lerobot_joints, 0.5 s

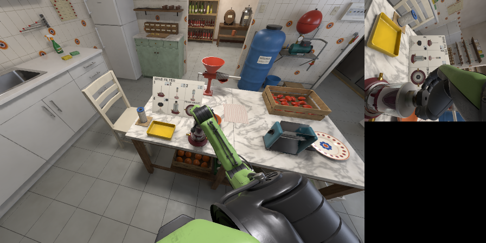R joints 14 25 109 -80 -17, 549 -368 1023, 9 -57 -82, 99 15 1, 41, tips 17 19 124, 24 75 125, 6 75 126, -10 41 58. Torso joints 812. Base. Camera 121 -34 1566, 61 -30 -74, -44 -90 0
{"j1.pos": 14.3, "j2.pos": 24.8, "j3.pos": 109.2, "j4.pos": -79.9, "j5.pos": -17.0, "grip.pos": 43, "thumb_x.pos": 17.0, "thumb_y.pos": 18.6, "thumb_z.pos": 124.4, "index_x.pos": 24.0, "index_y.pos": 74.5, "index_z.pos": 125.1, "middle_x.pos": 6.2, "middle_y.pos": 75.2, "middle_z.pos": 126.0, "ring_x.pos": -9.8, "ring_y.pos": 40.7, "ring_z.pos": 57.9, "t1.pos": 811.9, "forward.pos": 0.0, "left.pos": 0.0, "turn_left.pos": 0.0}

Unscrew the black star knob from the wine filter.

{"j1.pos": 21.9, "j2.pos": 26.2, "j3.pos": 102.8, "j4.pos": -97.0, "j5.pos": 42.5, "grip.pos": 47, "thumb_x.pos": 14.8, "thumb_y.pos": 18.2, "thumb_z.pos": 124.4, "index_x.pos": 24.0, "index_y.pos": 75.3, "index_z.pos": 125.1, "middle_x.pos": 6.2, "middle_y.pos": 75.9, "middle_z.pos": 125.1, "ring_x.pos": -9.8, "ring_y.pos": 40.1, "ring_z.pos": 65.9, "t1.pos": 811.8, "forward.pos": 0.0, "left.pos": 0.0, "turn_left.pos": 0.0}
